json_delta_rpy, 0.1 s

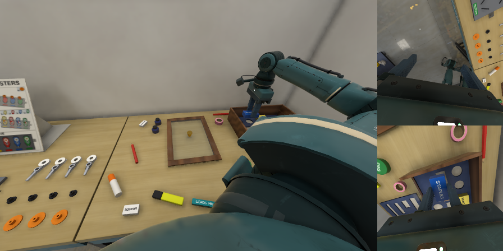R 226 -599 121, 0 0 -100, 74 -68 0, 33. L 424 445 287, 0 0 -100, 22 -98 0, 110. Base. Head -45 39. Camera 89 -60 435, 55 -55 -64, -71 -71 0

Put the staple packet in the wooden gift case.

{"right": {"position": {"x": -1.8, "y": -3.2, "z": -20.7}, "rotation": {"roll": 0.1, "pitch": -0.1, "yaw": 0.8}, "grip": 0.23}}
